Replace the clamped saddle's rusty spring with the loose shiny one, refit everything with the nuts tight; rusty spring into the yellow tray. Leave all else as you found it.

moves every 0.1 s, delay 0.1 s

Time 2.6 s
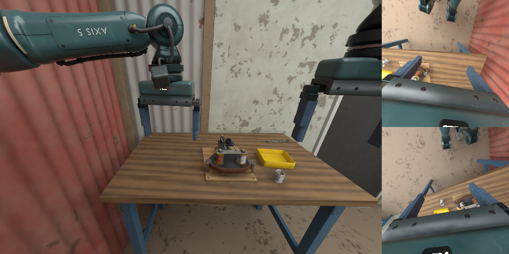C523 R566530303500600499402500518110e611492246 L491539326500600500402500518110e423496298

B566471519
B567471520
B567471520
B566472519
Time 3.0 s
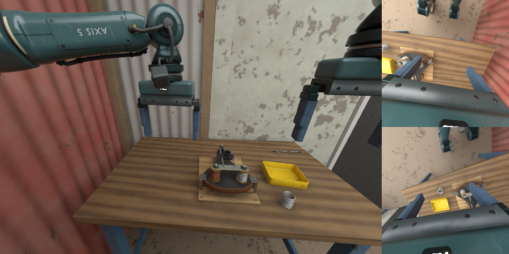C523 R566530303500600499402500518110e611492246 L491539326500600500402500518110e423496298

B562473518
B559474518
B554476516
B549479514
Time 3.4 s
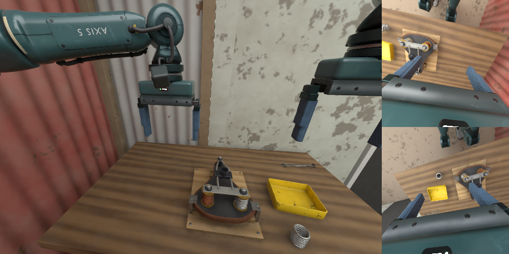C523 R566530303500600499402500518110e611492245 L491539326500600500402500518110e423496298

B542482512
B536484511
B528487508
B520491506
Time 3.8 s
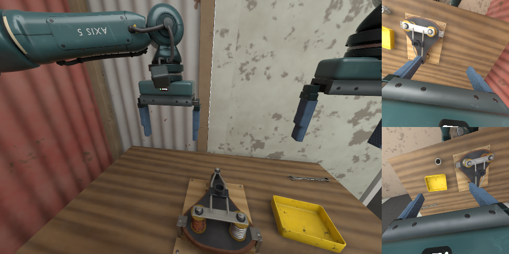C523 R566530303500600499402500518110e611492245 L491539326500600500402500518110e423496298

B511495503
hold
hold
hold
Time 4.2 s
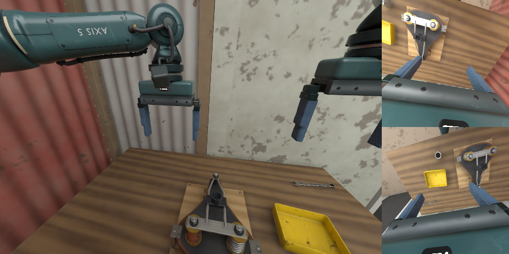C523 R566530303500600499402500518110e611492245 L491539326500600500402500518110e423496298

hold
hold
hold
L502500499499500499500
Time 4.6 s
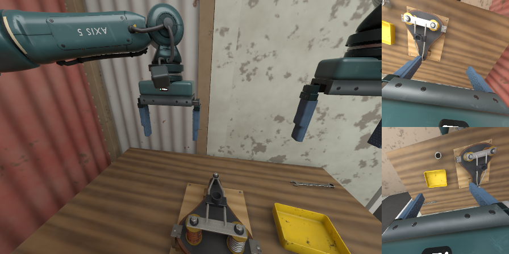C523 R566530303500600499402500518110e611492245 L491539326500600500402500518110e423496298

L505501498499501497500
L509501496498501494500
L514501493496502491500e497501500
L519501491494502488500e497501500
